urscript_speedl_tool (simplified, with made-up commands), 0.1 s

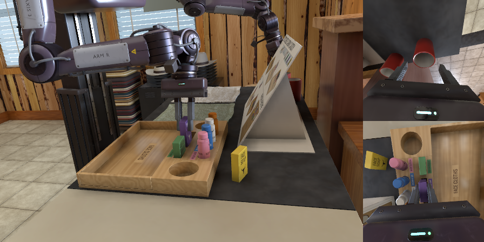R -14 253 692, -7 97 -25, -97 0 26, 18. L 427 230 1266, 28 94 -20, 58 0 82, 84. Base. Camera 341, -3 33 95, 100 9 0

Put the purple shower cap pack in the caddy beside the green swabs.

right: speedl(in_tool([-0.003, -0.002, 0.020, 0.00, 0.00, 0.00]), a=5)
right: rq_move(219)
left: speedl(in_tool([0.000, 0.000, 0.000, 0.00, 0.00, 0.00]), a=5)
left: rq_move(61)
set_base([0.000, 0.000, 0.00])
